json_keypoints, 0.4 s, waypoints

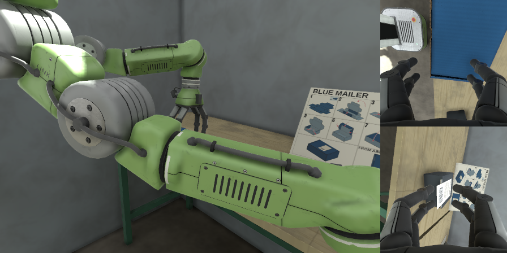R 495 -497 911, 82 36 -44, 39 20 90, 36, tips 18 -26 146, 18 26 147, -18 26 146, -18 -25 147. L 518 -69 932, -6 0 -100, 100 2 -6, 104, tips 18 60 147, 18 -60 146, -18 -60 147, -18 60 146. Base. Camera 27 -616 1165, 65 71 -28, 74 -67 1
{"right": {"points": [396.4, -539.2, 963.7, 484.4, -502.2, 885.9, 506.4, -491.0, 936.1], "thumb": [18.2, -25.9, 146.2], "index": [18.4, 26.0, 146.5], "middle": [-18.4, 25.5, 146.3], "ring": [-18.4, -25.4, 146.5]}, "left": {"points": [525.3, -69.1, 1051.3, 579.7, -67.3, 927.6, 455.6, -70.0, 935.5], "thumb": [18.2, 60.3, 147.0], "index": [18.4, -60.0, 146.5], "middle": [-18.4, -59.9, 146.8], "ring": [-18.4, 59.9, 146.2]}, "base": [0.0, 0.0, 0.000]}

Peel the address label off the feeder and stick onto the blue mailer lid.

{"right": {"points": [387.4, -562.7, 947.6, 478.8, -530.5, 871.4, 501.3, -522.9, 922.1], "thumb": [18.3, -26.1, 146.2], "index": [18.4, 26.4, 146.7], "middle": [-18.4, 25.9, 146.4], "ring": [-18.4, -25.8, 146.6]}, "left": {"points": [525.3, -68.9, 1051.2, 579.8, -67.1, 927.5, 455.4, -69.8, 935.5], "thumb": [18.2, 60.2, 147.0], "index": [18.4, -60.4, 146.0], "middle": [-18.4, -60.3, 146.7], "ring": [-18.4, 59.6, 146.3]}, "base": [-0.1, -0.1, 0.000]}
